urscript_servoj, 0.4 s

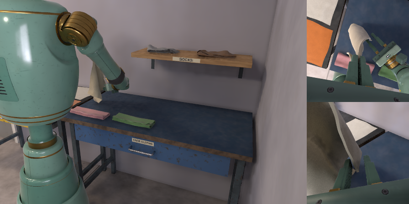R joints 43 6 -48 41 124 -42 -81, 589 13 896, 41 82 -39, 89 -45 0, 25. L joints 92 16 -89 76 115 -106 100, 546 66 1113, 14 1 -99, 11 -99 0, 3. Torso joints 441. Base. Camera -701 -826 1390, 87 34 -36, 37 -93 2
servoj([0.7570, 0.1112, -0.8407, 0.7093, 2.1588, -0.7257, -1.4204]) # right
rq_move(197) # right
servoj([1.6038, 0.2740, -1.5454, 1.3219, 2.0079, -1.8523, 1.7459]) # left
rq_move(248) # left
set_torso([0.441])
set_base([0.000, 0.000, 0.0000])

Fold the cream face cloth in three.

servoj([0.7556, 0.1118, -0.8409, 0.7115, 2.1576, -0.7252, -1.4189]) # right
rq_move(215) # right
servoj([1.6040, 0.2740, -1.5455, 1.3218, 2.0080, -1.8522, 1.7468]) # left
rq_move(246) # left
